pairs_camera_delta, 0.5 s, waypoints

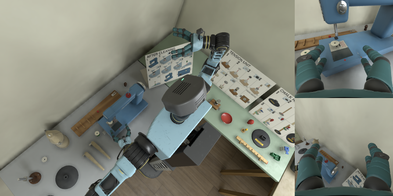R 135 -274 862, -98 -4 20, 10 -95 30, 112, tips 19 -66 131, 19 66 131, -19 66 131, -19 -66 131. L -190 220 1190, -44 -68 59, 90 -35 26, 91, tips 19 53 131, 19 -54 131, -19 -54 132, -19 54 131. Base. Camera 1290, 12 -38 -92

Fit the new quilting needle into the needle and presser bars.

R: position x=+0 y=+0 z=+0 rotation rx=+0.1 ry=-0.1 rz=+0.0 thumb thumb_x=+0 thumb_y=+0 thumb_z=+0 ring ring_x=+0 ring_y=+0 ring_z=+0 | L: position x=+31 y=-10 z=+3 rotation rx=+5.1 ry=-5.7 rz=-8.2 grip=-40 thumb thumb_x=+0 thumb_y=-23 thumb_z=+0 index index_x=+0 index_y=+20 index_z=+0 middle middle_x=+0 middle_y=+20 middle_z=+0 ring ring_x=+0 ring_y=-20 ring_z=+0 | base forward=+0 left=+0 turn_left=+0.0
